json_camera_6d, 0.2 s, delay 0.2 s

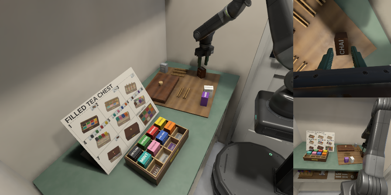R 377 -223 1081, 11 76 64, 92 -32 22, 42. Base. Camera 667, -11 -76 -64
{"arm": {"position": [0.377, -0.223, 1.081], "rotation": [-0.372, -0.564, 0.737, 0.922, -0.318, 0.222], "gripper": 0.042}, "base": [0.000, 0.000, 0.000]}

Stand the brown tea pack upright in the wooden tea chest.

{"arm": {"position": [0.375, -0.221, 1.079], "rotation": [-0.372, -0.564, 0.737, 0.922, -0.318, 0.222], "gripper": 0.042}, "base": [0.000, 0.000, 0.001]}
